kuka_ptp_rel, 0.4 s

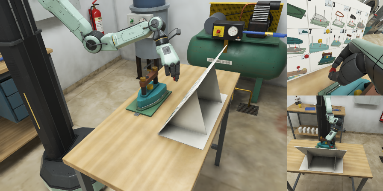R joints -1 31 79 -30 -89 68, 747 -73 944, 13 9 -99, 37 -93 -4, 3, tips 19 40 149, 21 72 151, 8 53 76, -13 51 67. Torso joints 709. Base. Camera 810 -1003 1433, -20 82 -54, 98 20 -7

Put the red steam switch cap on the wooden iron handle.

PTP_REL {A1 10.02, A2 -6.95, A3 17.43, A4 18.99, A5 1.11, A6 -34.32}
GRIP(0.0)
